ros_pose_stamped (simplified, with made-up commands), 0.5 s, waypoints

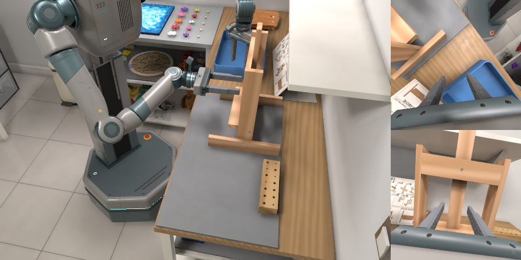R 572 212 1012, 85 52 1, 52 -85 0, 72. L 402 453 930, 0 0 -100, -100 0 0, 66. Base. Camera 1178 -665 1818, -49 51 -71, 73 68 -1
right_pose: {position: {x: 0.5720, y: 0.2118, z: 1.0121}, orientation: {x: -0.679, y: -0.191, z: -0.683, w: 0.191}}
right_gripper: {position: 0.0716}
left_pose: {position: {x: 0.4018, y: 0.4525, z: 0.9299}, orientation: {x: 0.706, y: -0.708, z: 0.000, w: 0.003}}
left_gripper: {position: 0.0658}
base: {forward: 0.0000, left: 0.0000, turn_left: 0.000}

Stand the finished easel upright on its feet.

right_pose: {position: {x: 0.5144, y: 0.1768, z: 1.0118}, orientation: {x: -0.678, y: -0.190, z: -0.684, w: 0.190}}
left_pose: {position: {x: 0.4020, y: 0.4527, z: 0.9297}, orientation: {x: 0.706, y: -0.708, z: 0.000, w: 0.003}}
base: {forward: 0.0002, left: 0.0000, turn_left: 0.000}
